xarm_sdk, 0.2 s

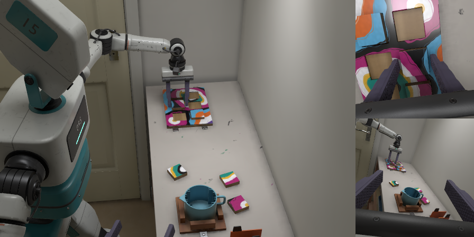R 372 -305 309, 21 97 -7, 96 -19 21, 128. L 385 588 30, 1 -10 -99, -99 -17 0, 63. Base. Camera 514 -994 1192, -6 78 -62, 100 7 -1
right.set_servo_cartesian([372.2, -305.2, 309.5, 108.6, -77.4, 149.5])
right.set_gripper_position(850)
left.set_servo_cartesian([385.5, 588.4, 30.3, 179.8, -5.9, -80.1])
left.set_gripper_position(418)
base.move(0.0, 0.0, 0.0)

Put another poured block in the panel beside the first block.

right.set_servo_cartesian([372.3, -305.1, 309.5, 108.6, -77.4, 149.5])
left.set_servo_cartesian([385.5, 588.4, 31.3, 179.7, -5.8, -80.1])
left.set_gripper_position(451)
base.move(-0.1, 0.0, 0.0)
